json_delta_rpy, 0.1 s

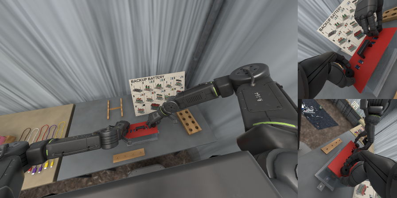R 377 -95 145, 1 -2 -100, -7 100 -2, 30, tips 13 18 104, 20 61 105, 5 60 105, -8 34 55, -18 33 50. L 371 76 147, 0 0 -100, -95 32 0, 30, tips 13 -18 105, 20 -61 106, 5 -61 106, -8 -34 55, -18 -33 50. Base. Camera 127 -13 752, 59 -12 -80, -19 -98 0

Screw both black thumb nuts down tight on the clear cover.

{"right": {"position": {"x": 0.0, "y": -0.7, "z": 0.9}, "rotation": {"roll": 0.0, "pitch": 0.3, "yaw": 10.3}}, "left": {"rotation": {"roll": 0.0, "pitch": 0.0, "yaw": -1.0}}}
